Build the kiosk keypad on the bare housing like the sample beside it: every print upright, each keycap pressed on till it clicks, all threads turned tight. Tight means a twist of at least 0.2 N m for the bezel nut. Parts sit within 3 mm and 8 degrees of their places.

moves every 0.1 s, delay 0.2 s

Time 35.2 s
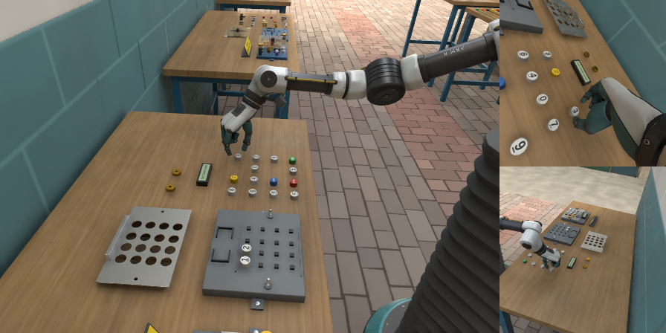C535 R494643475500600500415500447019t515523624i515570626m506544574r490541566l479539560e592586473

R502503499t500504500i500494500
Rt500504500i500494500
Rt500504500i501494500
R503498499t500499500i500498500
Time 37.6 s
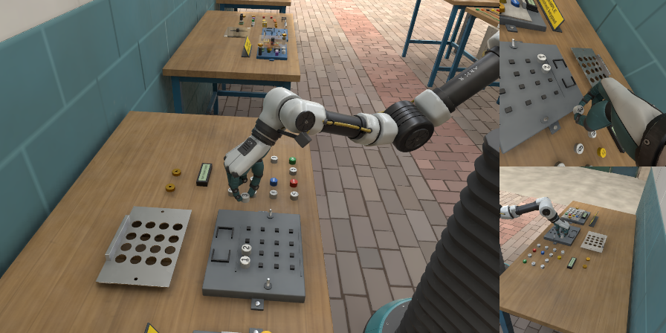C535 R502633405500600500415500447008t515530624i515560626m506545563r490542556l478542551e598600435

R505502458
R504504471
R503505482
R501503492
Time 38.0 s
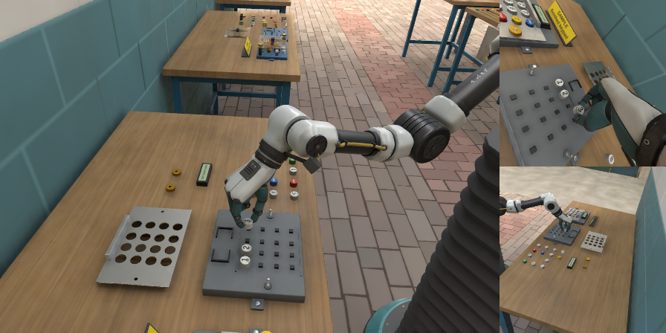C535 R504635388500600500415500447008t515530624i515560626m506545563r490542556l478542551e599597422

hold
hold
hold
hold
hold
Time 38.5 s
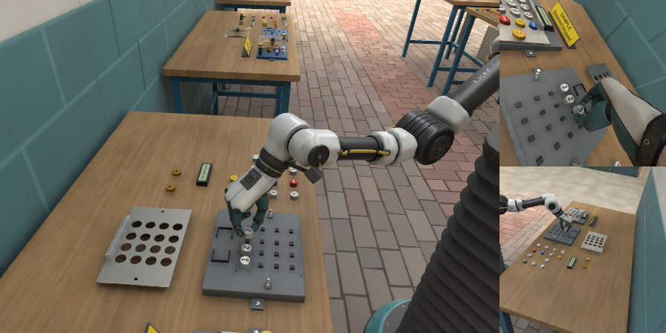C535 R504636386500600500415500447008t515530624i515560626m506545563r490542556l478542551e600597421

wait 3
R501498500
hold
R501498500
hold
hold
R501504500500503500500
R500509499500505500500
R501509499500504500500
R501505499
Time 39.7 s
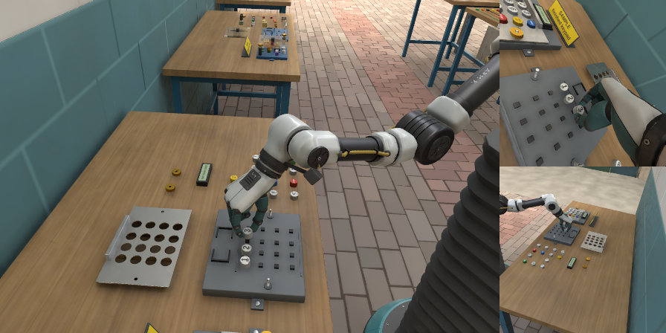C535 R504639386501600500413500450008t515530624i515560626m506545563r490542556l478542551e600597421

R501504499
R502503499
R501501500
R501500500
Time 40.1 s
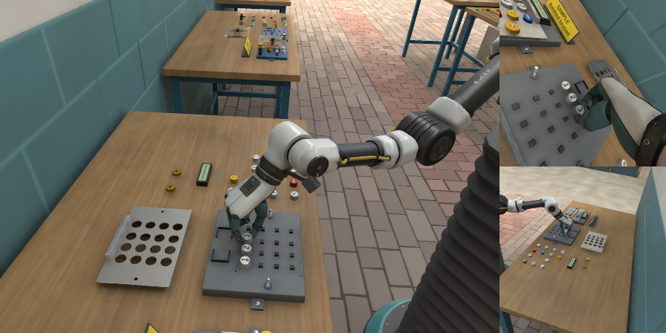C535 R503641386500600500413500451008t515530624i515560626m506545563r490542556l478542551e600597420

hold
Rt502511497r500501500
Rt501508498i501492497
R501499500t500503499i500497499
Rt500499500i500501500r500499500
